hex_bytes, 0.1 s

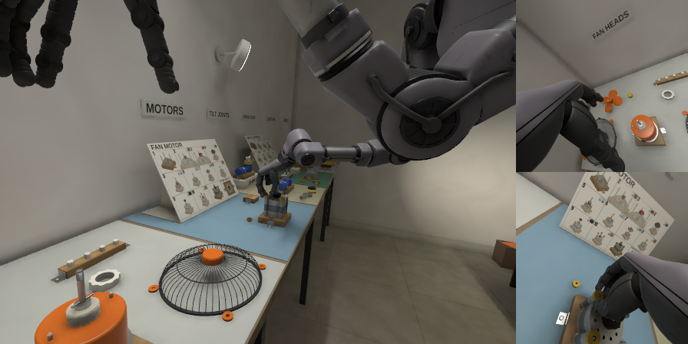R 47 255 856, 0 100 -1, -81 1 59, 11, tips 14 33 124, 22 62 125, 5 58 124, -12 43 56, -28 39 51. L -144 -33 236, 0 100 0, 100 0 4, 96, tips 15 12 123, 26 -105 124, 5 -106 125, -16 -106 122, -40 -102 103. Base. Camera 360, 1 20 98, 100 -5 0

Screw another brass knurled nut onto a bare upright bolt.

7FB8077FF7FB7FBAAAFF77EB7B381A80681F80C80080C808800800800800800800800800800800800800000800800800800800800800800800800800800800800800800800800
